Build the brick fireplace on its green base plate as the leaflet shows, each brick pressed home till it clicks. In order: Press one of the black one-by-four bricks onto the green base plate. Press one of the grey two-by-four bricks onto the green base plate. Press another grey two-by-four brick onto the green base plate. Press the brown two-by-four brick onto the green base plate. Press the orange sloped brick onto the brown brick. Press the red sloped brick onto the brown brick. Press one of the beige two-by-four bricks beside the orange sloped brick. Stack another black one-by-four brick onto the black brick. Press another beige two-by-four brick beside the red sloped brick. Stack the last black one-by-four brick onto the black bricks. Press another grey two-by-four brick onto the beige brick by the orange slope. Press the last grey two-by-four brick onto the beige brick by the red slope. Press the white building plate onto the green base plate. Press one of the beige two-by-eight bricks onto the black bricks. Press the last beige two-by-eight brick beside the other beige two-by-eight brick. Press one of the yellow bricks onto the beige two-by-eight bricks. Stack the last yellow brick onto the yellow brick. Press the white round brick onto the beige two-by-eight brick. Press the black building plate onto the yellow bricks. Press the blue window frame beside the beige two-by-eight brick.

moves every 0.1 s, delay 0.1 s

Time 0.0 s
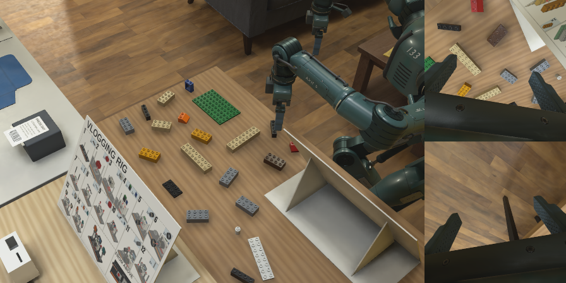C547 R588745597499600500487500401110e627701659 L544732493500600500487500401110e594690438

hold
R500498500 L500498500
R500493500e500493500 L500493500e500493500
R500486500e500486500 L500486500e500486500
R500480500e500480500 L500480500e500480500
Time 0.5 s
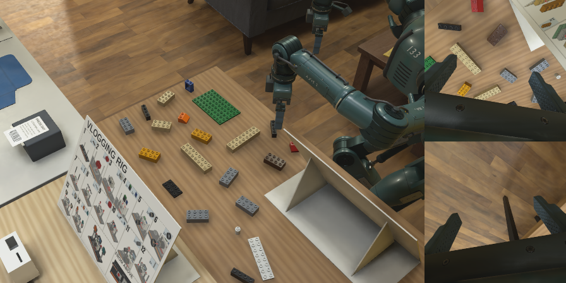C547 R588742597499600500487500401110e627700659 L544730493500600500487500401110e594689438

R500475500e500477500 L500475500e500478501
R500475500e500477500 L500475500e500477501
R500476500e500478500 L500476500e500478501
R500480500e500480500 L500480500e500480500
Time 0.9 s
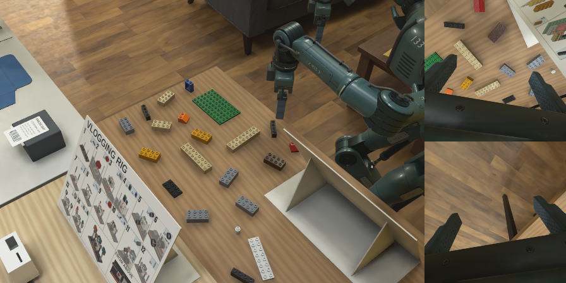C547 R588732597499600500487500401110e627691659 L544720493500600500487500401110e594680439

R500481500e500481500 L500480501e500480500
R500481500e500480500 L500480500e500480500
R500479500e500480500 L500480500e500480500
R500481500e500481500 L500482500e500481500
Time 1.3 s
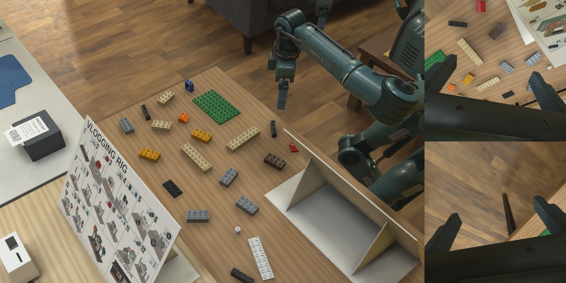C547 R588724597499600500487500401110e627682659 L544711493500600500487500401110e594671439

R500482500e500482500 L500482500e500481500
R500482500e500481500 L500482500e500481500
R500481500e500480500 L500480500e500481500
R500481500e500481500 L500481500e500481500
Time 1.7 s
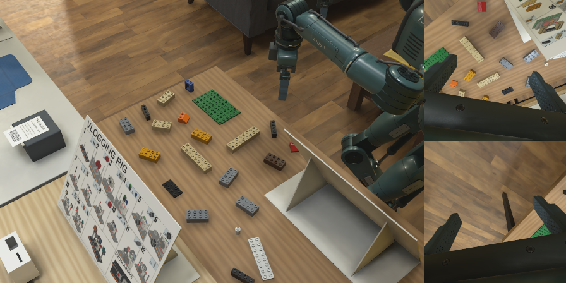C547 R588716597499600500487500401110e627674659 L544703493500600500487500401110e594663439

R500482500e500482500 L500483500e500482499
R500487500e500483501 L500487500e500483499
R500493500e500489501 L500493500e500489499
hold
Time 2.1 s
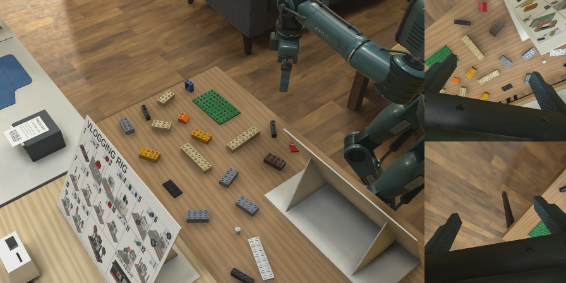C547 R588709597499600500487500401110e627666659 L544697493500600500487500401110e594655438

R500500500
hold
hold
hold
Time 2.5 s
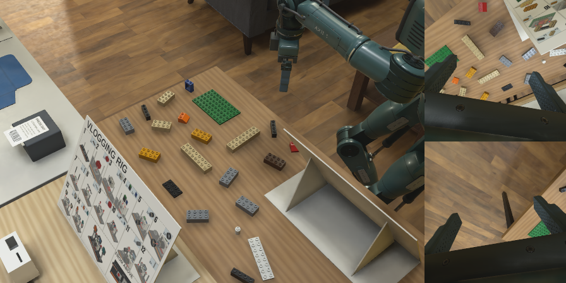C547 R588709597499600500487500401110e627665659 L544697493500600500487500401110e594654438

B502498504
B506494514
B511489527
B517485540
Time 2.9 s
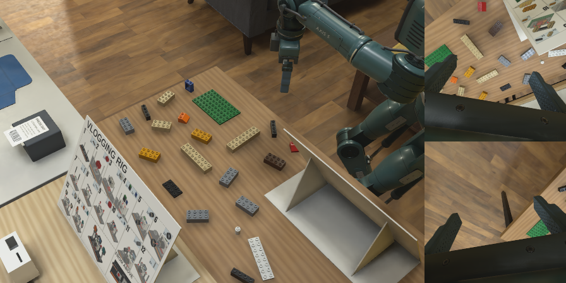C547 R586709596499600500489500401110e624665659 L544697492500600500490500401110e595654438

B522480552
B527477561
B530474568
B533472574
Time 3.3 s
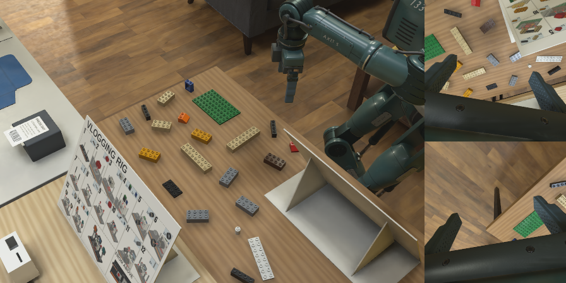C547 R568709591499600500505500400110e599665660 L544697481500600500506500400110e602654436

B534471578
B534471578
B533472576
B532473573
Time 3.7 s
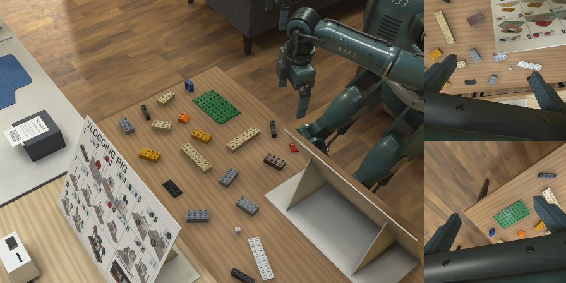C547 R545709579500600500528500404110e560665653 L546697467500600500528500404110e613654436

B529475567
B526477559
B521481550
B516485539
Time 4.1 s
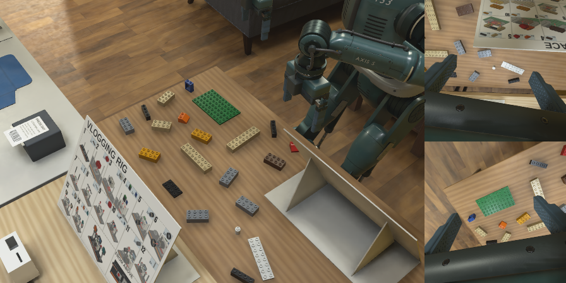C547 R528709565500600500546500411110e528665640 L551697455500600500546500411110e622654438

B511490526
B505495512
B501499503
B500500501
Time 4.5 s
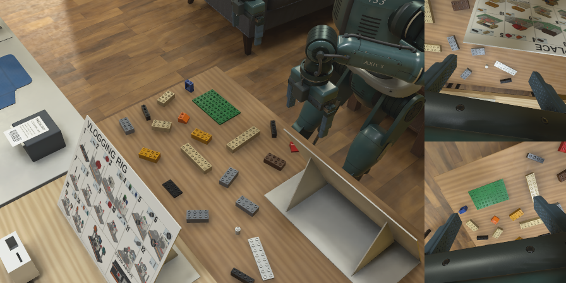C547 R523709560500600500551500414110e515665633 L553697451500600500552500414110e626654439

B501499503
B502498505
B503497507
B504496508
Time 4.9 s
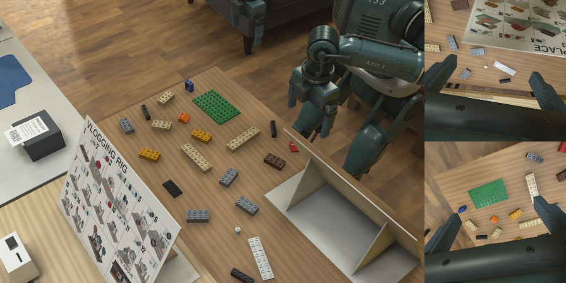C547 R523709559500600500552500415110e514665632 L553697451500600500553500415110e627654439

B504496509
B505496511
B505495512
B505495513
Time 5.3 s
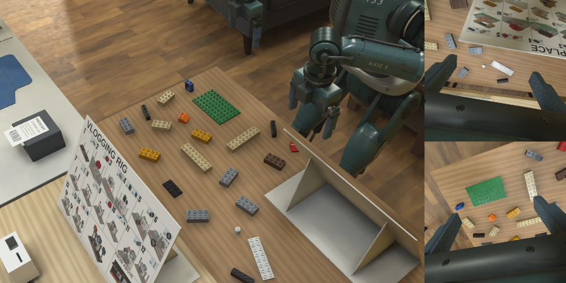C547 R521709556500600499555500416110e510665629 L554697449500600500555500416110e628654440

B506494514
B506494515
B507494516
B507494517
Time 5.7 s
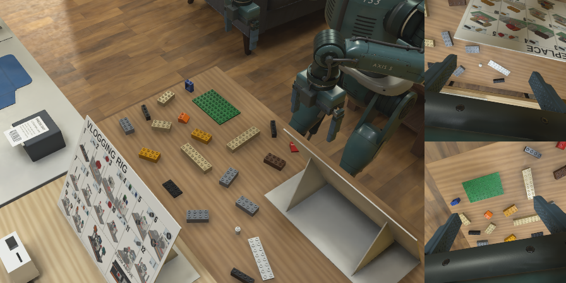C547 R518709553500600500558500419110e504665625 L556697447500600500558500419110e630654441

B507493517
B507493517
B507493518
B508493518
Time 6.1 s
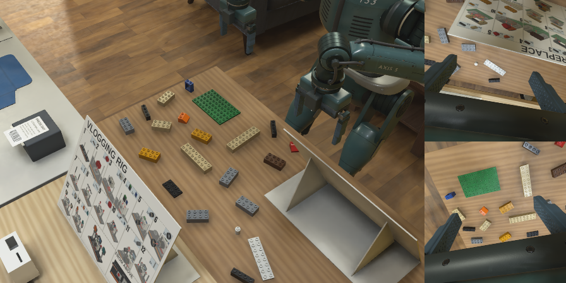C547 R514709548500600499562500422110e497665620 L558697444500600500563500422110e632654442

B508492518
B508492518
B507493518
B507494517
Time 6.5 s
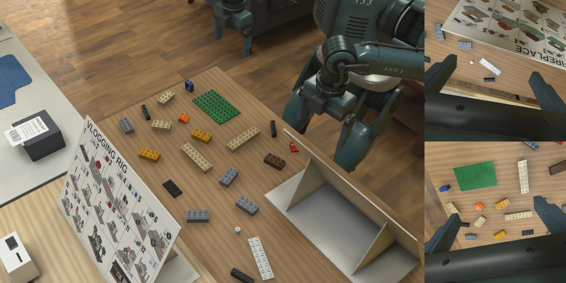C547 R511709543500600499566500425110e490665614 L560697442500600500567500425110e634654443

B507494517
B507493516
B506493516
B506494514
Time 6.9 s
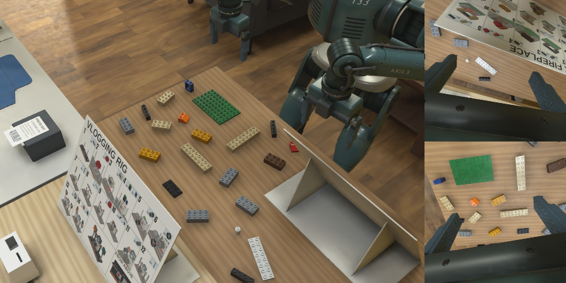C547 R508709538500600500570500429110e484665607 L562697439500600500570500429110e636654445

B506495513
B505495512
B504496512
B504496510
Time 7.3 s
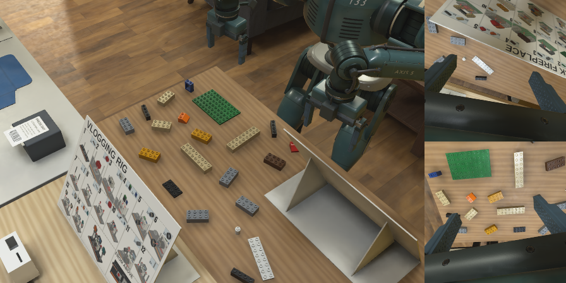C547 R506709534500600500573500431110e479665602 L564697437500600500573500432110e638654446

B504497509
B503497507
B502498505
B502498504
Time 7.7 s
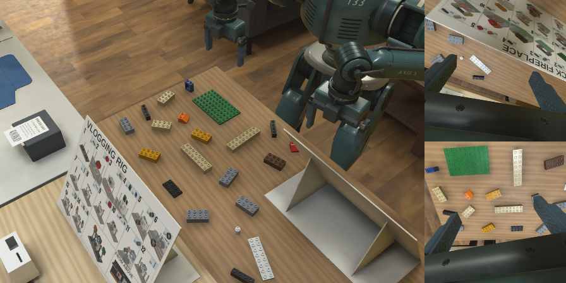C547 R505709531500600500574500433110e476665599 L565697436500600500575500433110e639654446

hold
hold
hold
hold
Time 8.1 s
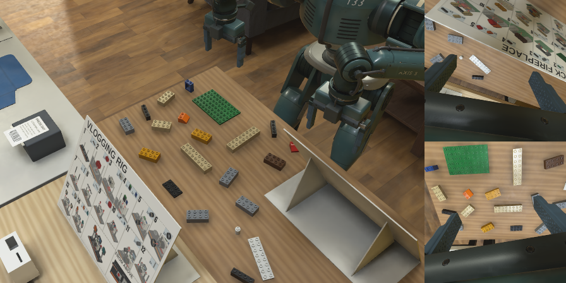C547 R505709531500600499575500433110e475665598 L565697436500600500575500434110e639654447

hold
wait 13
L502499501
L513493507500503500500
L527485515500508500500
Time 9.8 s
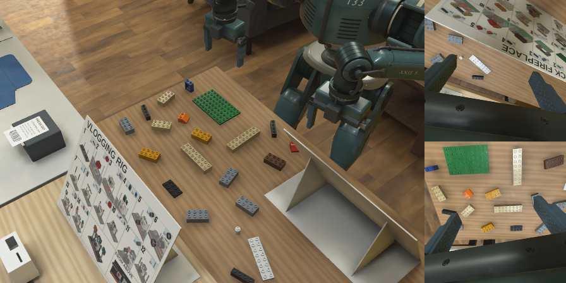C547 R505709531500600499575500433110e475665598 L566697436500600500575500434110e639654447

L540477523500518500500
L548474527500527500500
L552473529500530500500e545502510
L550477528500527500500e541503512
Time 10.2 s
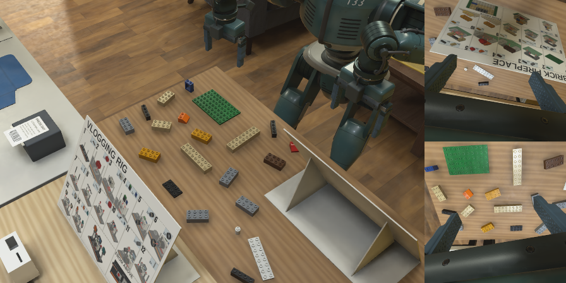C547 R505709531500600499575500433110e475665598 L581688445499600500557500418110e654655448

L539489522500518499500
L525502514501509499500
L512505507
hold
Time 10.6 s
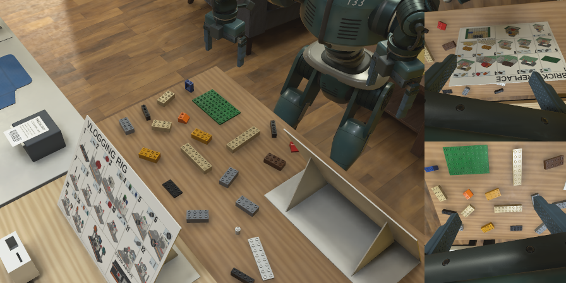C547 R505709531500600499575500433110e475665598 L597683454499600499532500405110e668657452

hold
hold
R489509503500498500460
R477518506500495500460
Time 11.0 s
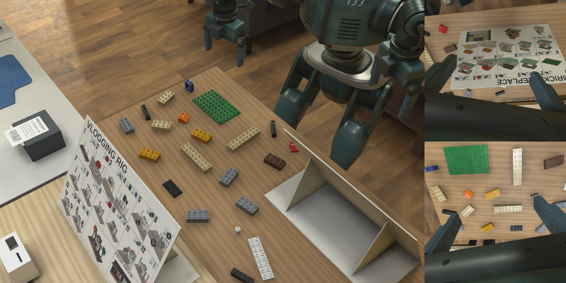C547 R505709531500600499575500433110e475665598 L598684454499600500532500405110e668658452

R464528510500490500460
R457533512500486500460
R454536513500482500460
R453536514500479500460
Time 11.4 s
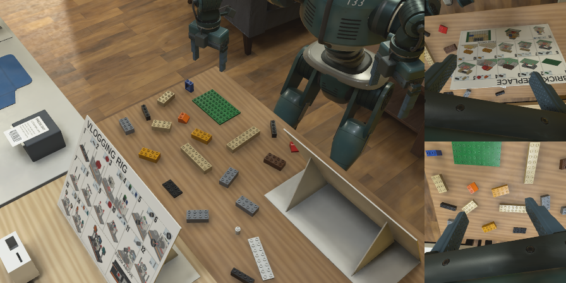C547 R491719534500600500583500444083e475672607 L598684454499600500532500405110e668658452

R452537513500475501460
R453536513500473501467e503508513
R453536513500471501500
R453536513499471501500
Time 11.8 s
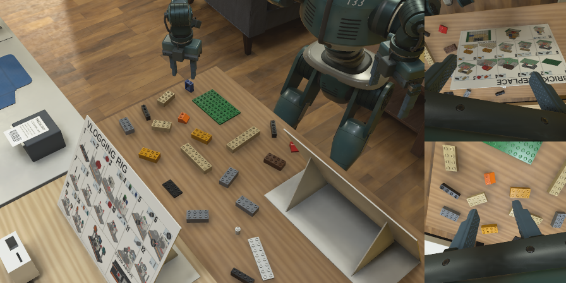C547 R472735540500600500597500476047e476678614 L598684454499600500532500405110e668658452

R453537513500472500500
R453536512500475500500
R455538511500478501500
R460541511500482501500
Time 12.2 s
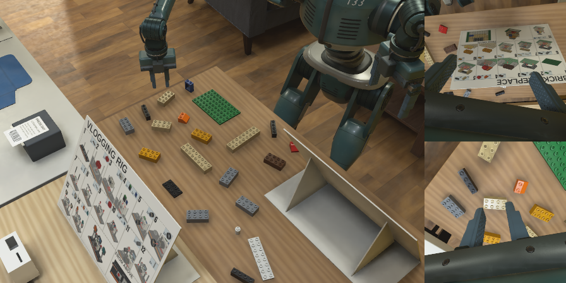C547 R452750546501600500599499515032e476682615 L598684454499600500532500405110e668658452

R469543508499486501500
R480540504499489501500e499512487
R491527501e499507490
R497513499
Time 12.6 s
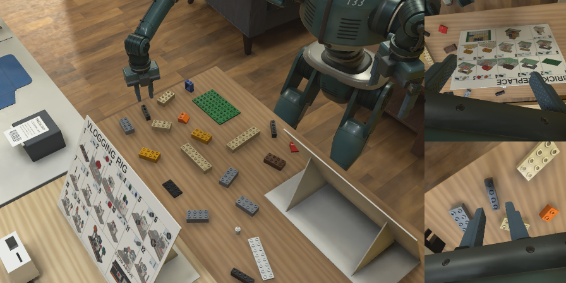C547 R438768551500600500593500536032e475688610 L598684454500600500532500405110e668658452

R500505499
R500501499500500500500
hold
hold
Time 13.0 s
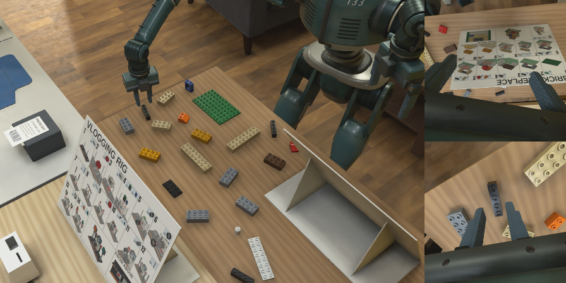C547 R437772550500600500593500538032e475689608 L598684454500600500532500405110e668658452

R501509499
R501519499500501500500
R501525499
R501524499500501500500
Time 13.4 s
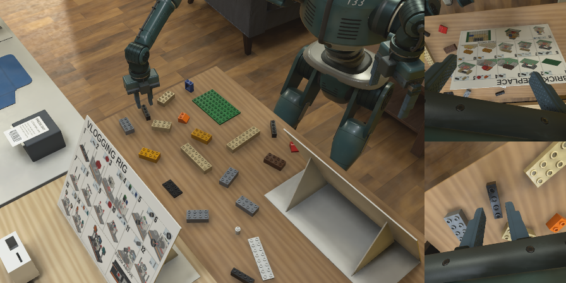C547 R438775550500600500593500537032e475691607 L599684454499600500532500405110e668658452

R501518500
R500510500
hold
hold
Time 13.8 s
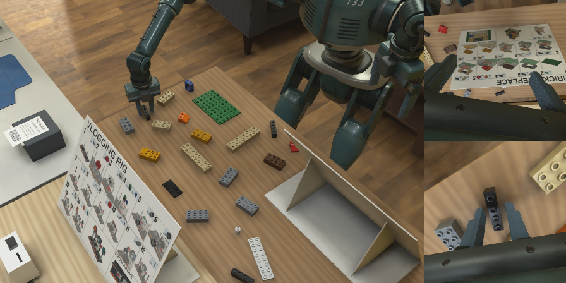C547 R438783550500600500593500536032e476694604 L598684454500600500532500405110e668658452

R500500501500500500476
hold
hold
hold
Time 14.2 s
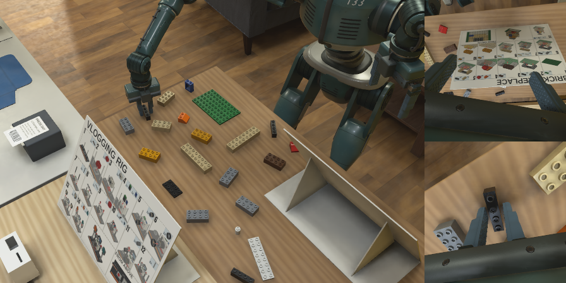C547 R438783550500600500593500536020e476694604 L598684454500600500532500405110e668658452

hold
hold
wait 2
R504491500
R511482500500499500500
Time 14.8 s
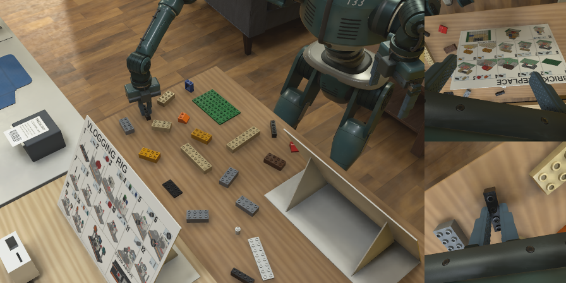C547 R438783550500600500593500537015e476694604 L598684454500600500532500405110e668658452

R526479501500497500500
R541483502500495500500
R551489503500492500500e503489522
R555494503500490499500e503491518
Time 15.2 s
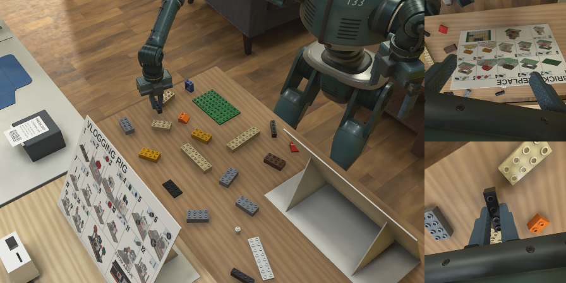C547 R451775550499600500591501542015e476690612 L598684454500600500532500405110e668658452

R557496503500489499500
R556497503500489499500
R556498503500490499500
R554501503500492499500
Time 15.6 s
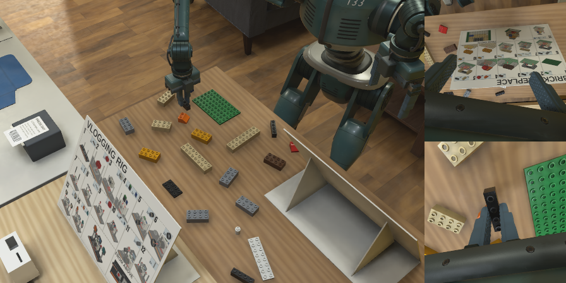C547 R474773551499600500583501555015e478688619 L598684454500600500532500405110e668658452

R544507502500494500500
R532511501
R518510500500499499500
R507506500
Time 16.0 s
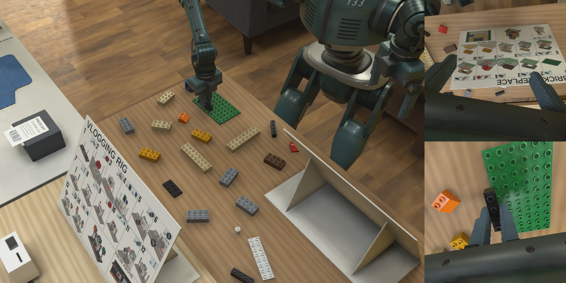C547 R491776552499600500579501561015e478690618 L598684454500600500532500405110e668658452

hold
hold
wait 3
R499503501
R499507502
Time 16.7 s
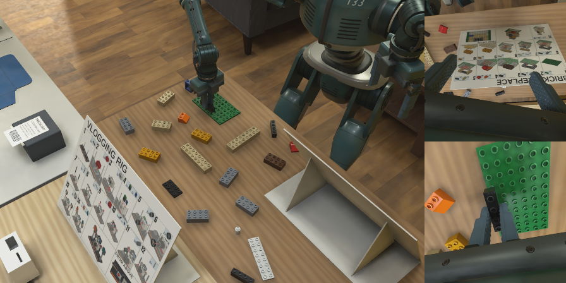C547 R492777552500600500579501561015e478691618 L598684454500600500532500405110e668658452

R500509502
R500508501
R500508500
R500509500
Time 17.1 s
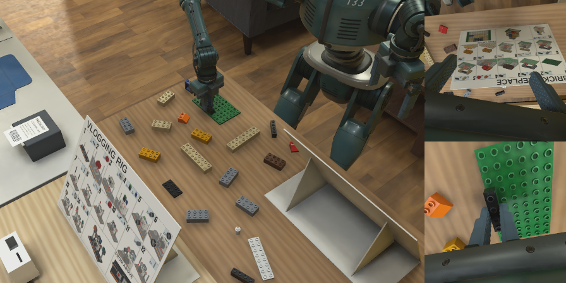C547 R491780552500600500579500561015e478692617 L598684454500600500532500405110e668658452

R500510500
R500512500
hold
hold
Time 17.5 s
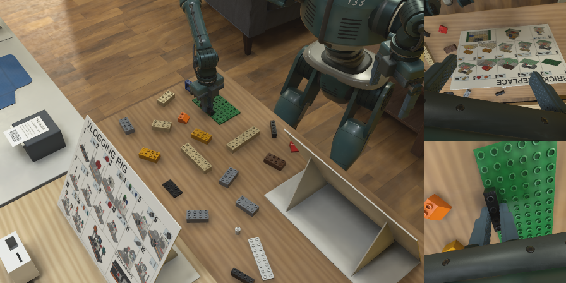C547 R491782552499600500579501561015e478692617 L599684455499600500532500405110e668658452

hold
R500506500
R500502500
R500501500
R500501500500500500510
